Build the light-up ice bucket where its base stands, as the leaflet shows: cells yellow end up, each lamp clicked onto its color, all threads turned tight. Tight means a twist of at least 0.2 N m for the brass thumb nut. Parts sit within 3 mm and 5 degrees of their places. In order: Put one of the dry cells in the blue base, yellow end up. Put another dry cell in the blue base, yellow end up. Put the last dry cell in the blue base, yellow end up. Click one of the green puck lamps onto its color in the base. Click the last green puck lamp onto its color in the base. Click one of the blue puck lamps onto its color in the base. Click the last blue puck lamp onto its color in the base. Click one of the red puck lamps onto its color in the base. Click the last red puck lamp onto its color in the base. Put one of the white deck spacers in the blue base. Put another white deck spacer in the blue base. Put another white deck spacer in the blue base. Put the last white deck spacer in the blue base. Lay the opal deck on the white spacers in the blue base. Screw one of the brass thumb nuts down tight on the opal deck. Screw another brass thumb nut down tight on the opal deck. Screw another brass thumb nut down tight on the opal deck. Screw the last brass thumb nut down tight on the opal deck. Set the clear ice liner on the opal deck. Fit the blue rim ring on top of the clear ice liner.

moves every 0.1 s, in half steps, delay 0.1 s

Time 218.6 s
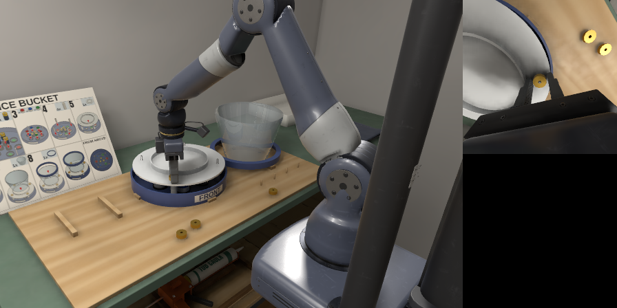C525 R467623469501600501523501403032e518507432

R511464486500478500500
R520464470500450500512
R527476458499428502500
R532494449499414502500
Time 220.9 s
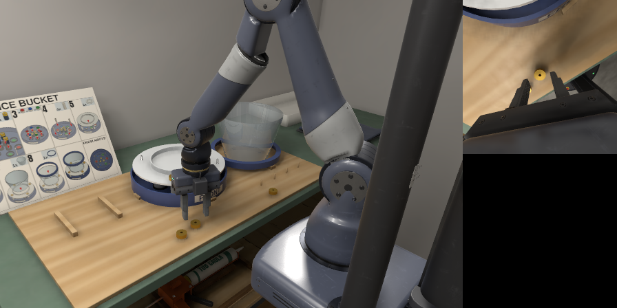C525 R484634439500600500592501538044e522500421

R501534498500502500500
R503526500
R502516501
hold
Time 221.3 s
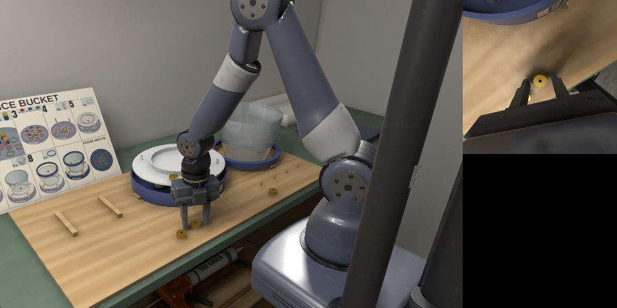C525 R484641439500600500593500537044e516505424

hold
R503498500500500500460
R503498500500500500460
R501498498500500500460
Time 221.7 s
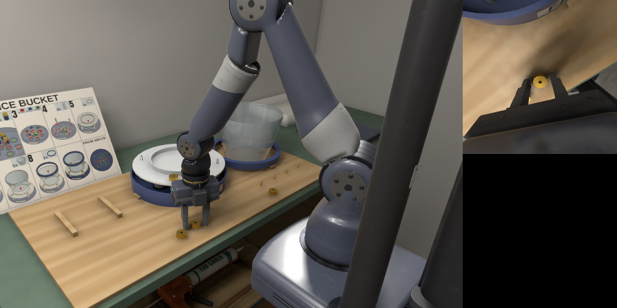C525 R484641439500600500593500537037e516505424

R500498500500500500467
R502500501
hold
hold
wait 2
